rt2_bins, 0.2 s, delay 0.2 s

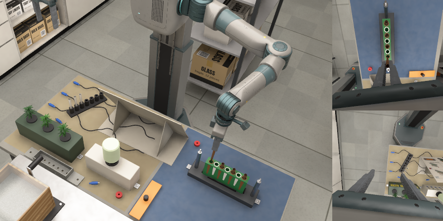R 495 -322 439, 0 0 -100, 0 100 0, 90. L 518 602 237, -1 0 -100, 99 16 -1, 12. Base. Camera 1415 825 1414, -59 -31 -74, -54 84 7

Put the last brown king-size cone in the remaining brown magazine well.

0 128 128 128 128 128 128 76 128 128 100 128 128 128 236 128 128 128
